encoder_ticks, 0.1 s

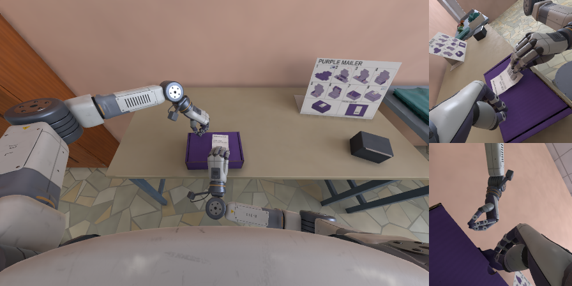R joints 16 19 -79 105 -86 -84 78, 452 -16 885, 91 -22 -35, 39 18 90, 0, tips 15 41 124, 20 53 125, 4 51 126, -12 47 121, -27 50 110. L joints 81 33 -93 86 106 -58 -42, 540 68 896, -6 10 -99, -2 99 10, 0, tips 14 -39 124, 22 -48 125, 4 -49 125, -12 -51 121, -28 -53 110. Torso joints 700. Base. Head 0 54. Camera 123 0 1402, 58 0 -81, 0 -100 0
2233,2267,1144,3243,1068,1093,2934,0,15,41,124,20,53,125,4,51,126,-12,47,121,-27,50,110,2965,2428,988,3029,3250,1382,1567,0,14,-39,124,22,-48,125,4,-49,125,-12,-51,121,-28,-53,110,700,0,0,2048,2048,2666

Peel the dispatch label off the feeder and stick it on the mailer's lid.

2233,2272,1141,3248,1068,1099,2937,0,17,48,121,21,48,123,4,47,123,-12,47,121,-27,50,110,2963,2404,986,3024,3240,1389,1587,0,15,-43,123,22,-50,125,4,-50,125,-12,-51,121,-28,-53,110,700,0,0,2048,2046,2665
